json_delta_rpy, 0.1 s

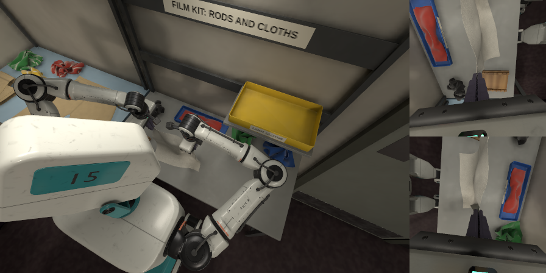R 402 -44 201, 17 8 -98, 99 -1 17, 2. L 406 197 202, 17 14 -98, -99 1 -17, 2. Base. Camera 77 -259 973, 44 22 -87, 43 -90 -1

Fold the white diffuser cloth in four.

{"right": {"position": {"x": 5.4, "y": 0.1, "z": -6.2}, "rotation": {"roll": -0.1, "pitch": -0.6, "yaw": 0.0}, "grip": 0.00}, "left": {"position": {"x": 5.1, "y": 0.1, "z": -6.3}, "rotation": {"roll": 0.0, "pitch": -0.8, "yaw": 0.0}, "grip": 0.03}}
